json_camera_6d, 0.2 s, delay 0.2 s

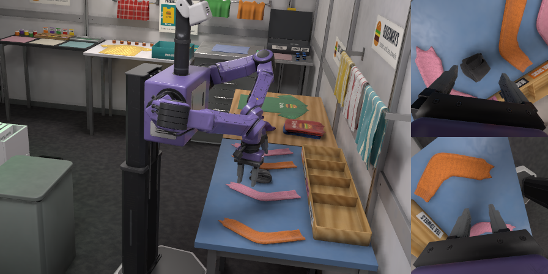R 149 158 1691, -6 93 37, -91 -20 35, 42. L 216 81 1994, 14 85 50, 76 -42 50, 94. Base. Camera 1709, 6 -93 -37
{"right": {"position": [0.149, 0.158, 1.691], "rotation": [-0.400, 0.314, -0.861, -0.915, -0.199, 0.352], "gripper": 0.042}, "left": {"position": [0.216, 0.081, 1.994], "rotation": [-0.639, -0.309, 0.705, 0.756, -0.424, 0.499], "gripper": 0.094}, "base": [0.000, 0.000, 0.000]}

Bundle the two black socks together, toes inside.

{"right": {"position": [0.149, 0.158, 1.692], "rotation": [-0.400, 0.314, -0.861, -0.915, -0.199, 0.352], "gripper": 0.042}, "left": {"position": [0.226, 0.084, 1.992], "rotation": [-0.805, -0.237, 0.544, 0.591, -0.412, 0.694], "gripper": 0.094}, "base": [0.000, 0.000, 0.000]}
